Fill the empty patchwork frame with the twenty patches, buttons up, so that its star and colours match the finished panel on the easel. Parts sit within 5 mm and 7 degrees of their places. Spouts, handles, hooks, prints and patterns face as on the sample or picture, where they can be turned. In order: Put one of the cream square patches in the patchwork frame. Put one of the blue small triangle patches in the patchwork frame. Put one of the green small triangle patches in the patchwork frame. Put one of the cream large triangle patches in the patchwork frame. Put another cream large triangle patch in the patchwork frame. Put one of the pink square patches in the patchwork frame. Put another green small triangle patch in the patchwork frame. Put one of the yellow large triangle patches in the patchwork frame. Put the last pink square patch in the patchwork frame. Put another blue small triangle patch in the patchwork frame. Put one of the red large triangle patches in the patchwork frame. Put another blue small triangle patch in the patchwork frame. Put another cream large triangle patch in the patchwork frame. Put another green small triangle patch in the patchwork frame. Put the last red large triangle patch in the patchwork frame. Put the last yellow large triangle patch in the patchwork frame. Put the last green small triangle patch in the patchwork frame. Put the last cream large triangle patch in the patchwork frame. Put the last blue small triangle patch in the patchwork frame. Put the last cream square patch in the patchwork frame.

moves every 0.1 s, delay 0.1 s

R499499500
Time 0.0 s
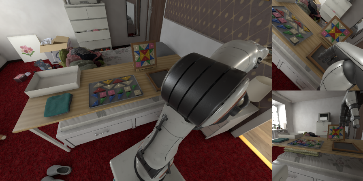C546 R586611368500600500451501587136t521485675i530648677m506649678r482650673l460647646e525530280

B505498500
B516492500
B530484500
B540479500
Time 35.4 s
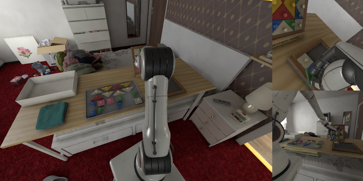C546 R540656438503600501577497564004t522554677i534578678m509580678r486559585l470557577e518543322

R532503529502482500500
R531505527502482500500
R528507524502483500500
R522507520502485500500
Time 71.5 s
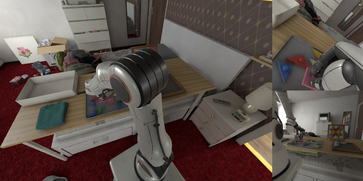C546 R436657387499600505488495599005t521553677i534579679m509579678r486559584l469557576e502532291

R549497510500515500500r500500501l501500501
R552499511500516500500
R553500511500517499500r500500501
R553500511500517499500
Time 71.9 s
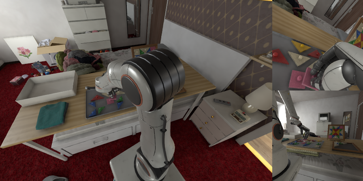C546 R458656391500600504512496599005t521553677i534579679m509579678r486559585l470557577e507531288

R552499511500517499500
R552500511500517499500
R553500512500518499500
R553500512500517498500
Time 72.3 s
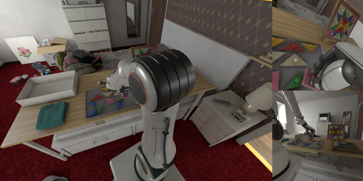C546 R481656396500600504537496593005t521553677i534579679m509579678r486559586l470557577e510531287

R552500511500517498500
R552499511501517499500
R552499512501517499500
R552500511500517498500
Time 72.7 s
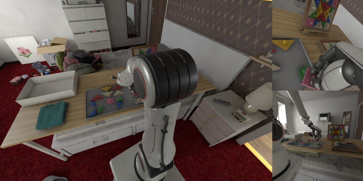C546 R503656401501600504559497581005t521553677i534579679m509579678r486559586l470557577e512531290

R552500511500517498500
R552500512501517499500
R553500512501518499500
R552500511500517498500
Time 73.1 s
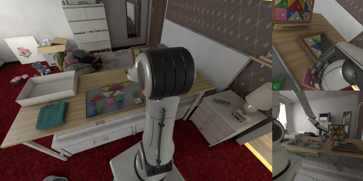C546 R526656405502600503578497563005t521553677i534579679m509579678r486559586l470557577e514532296

R552502511500517498500
R552504511500517499500
R549506511500517499500
R545507510501516498500
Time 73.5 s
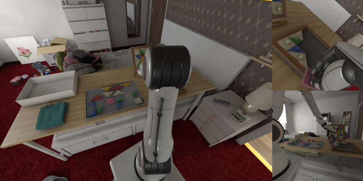C546 R548658409502600501591498542005t521553677i534579679m509579678r486559586l470557577e517535305

R537508508501514498500
R527507506501511498500
R515505504500508498500
R507503502500505499500
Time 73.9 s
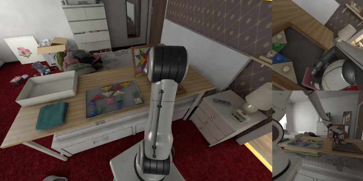C546 R560661412503600501597496525005t521553677i534579679m509579678r486559586l470557577e520539313

hold
R501500499
R500499499500500499500
hold
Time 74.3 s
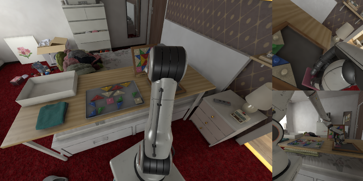C546 R561661412504600501597496524005t521553677i534579679m509579678r486559586l470557577e520539314

hold
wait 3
R499500499
hold
hold
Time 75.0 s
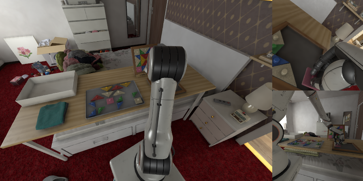C546 R561662412504600501597496524005t521553677i534579679m509579678r486559586l470557577e520539314

hold
R500501499500502501500
R500504499500504502500
R500506500499504502500
R500507500499504501500
